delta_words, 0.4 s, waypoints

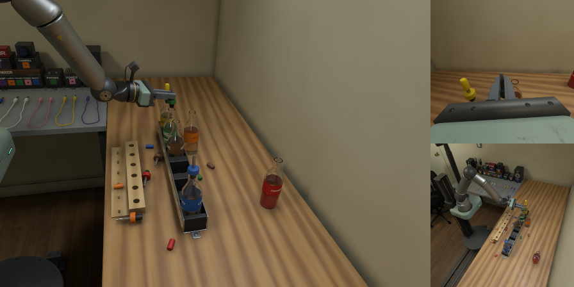R -117 427 971, 87 20 45, 46 0 -89, 8. Base. Camera 655, 5 53 85, 100 -9 0

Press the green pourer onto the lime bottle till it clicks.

R right 1 down 22 near 3 close 8 B500500500
